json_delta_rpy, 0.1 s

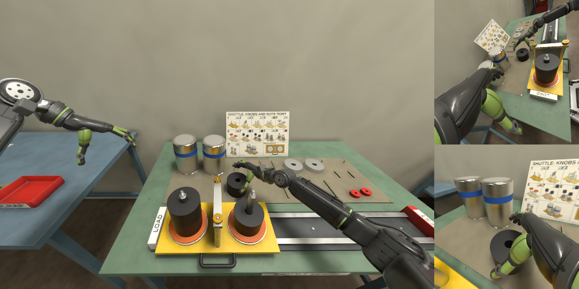R 595 -95 97, 5 66 -75, 98 12 17, 96, tips 15 -24 117, 21 116 117, 3 117 119, -12 118 115, -28 114 95. L 474 342 336, -19 -15 -97, -64 77 1, 96, tips 15 24 117, 22 -116 117, 4 -117 119, -12 -118 115, -28 -113 96. Base. Head 0 34. Camera 111 1 622, 82 0 -57, 0 -100 0

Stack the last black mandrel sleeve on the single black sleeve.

{"right": {"position": {"x": -0.3, "y": -0.2, "z": -11.1}}}
